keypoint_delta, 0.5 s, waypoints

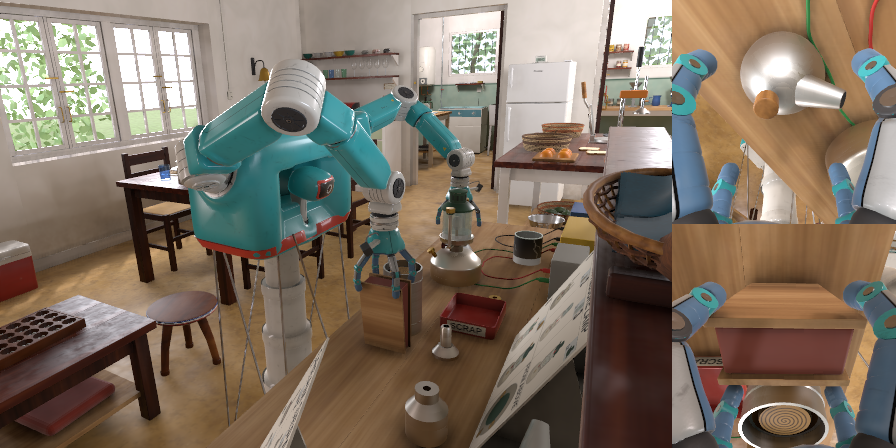R 91 425 937, 1 100 0, -26 0 97, 105, tips 0 -59 123, 60 0 123, 0 59 123, -59 0 123. L 392 472 1502, 0 100 0, 96 0 -29, 118, tips 0 66 123, 65 0 123, 0 -65 123, -65 0 123. Base. Camera 587, -1 29 96, 100 4 0

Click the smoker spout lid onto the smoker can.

R500500500499500504501500496t500500500i500500500m500500500r500500500 L500574501506499503497500502t500500500i500500500m500500500r500500500 B500500500
